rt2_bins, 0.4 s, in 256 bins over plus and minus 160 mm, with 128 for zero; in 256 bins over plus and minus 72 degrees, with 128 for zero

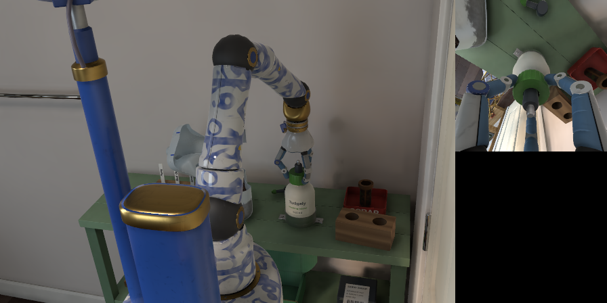R 482 -98 158, 0 0 -100, 11 -99 0, 51, tips 0 -33 146, 29 17 146, -29 17 146. Base. Camera -772 -336 900, 84 30 -45, 29 -95 -10

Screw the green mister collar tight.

0 128 128 128 128 128 43 191 128 128 128 128 128 128 128 128 128 128 128 128
